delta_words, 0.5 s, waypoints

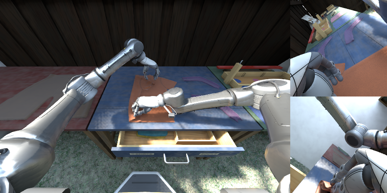R -50 455 315, -51 86 1, -86 -51 0, 0, tips 17 44 135, 26 55 136, 3 53 135, -11 51 131. L 40 388 567, 1 100 0, -99 1 -10, 40, tips 14 -23 134, 25 -78 135, 7 -79 135, -11 -79 131. Base. Head 0 45. Camera 1302, 0 71 70, 100 0 0

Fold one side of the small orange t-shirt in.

R right 26 down 18 near 2 tipleft 5t507543475i491473486m502487493r500501500 L tipaway 0 open 1t500500500i500500500m500500500r500500500 B500500500 E499500
